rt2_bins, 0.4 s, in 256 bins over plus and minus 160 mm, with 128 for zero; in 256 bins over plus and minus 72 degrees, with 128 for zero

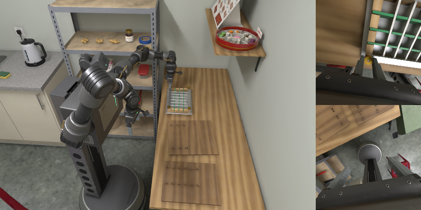R 289 -40 331, 0 0 -100, 0 -100 0, 110. L 329 726 63, 0 0 -100, 11 -99 0, 23. Base. Camera 653 -867 1268, -20 73 -66, 97 26 -1

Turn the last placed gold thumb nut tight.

0 128 128 128 128 128 128 0 128 128 128 128 128 120 254 128 128 128
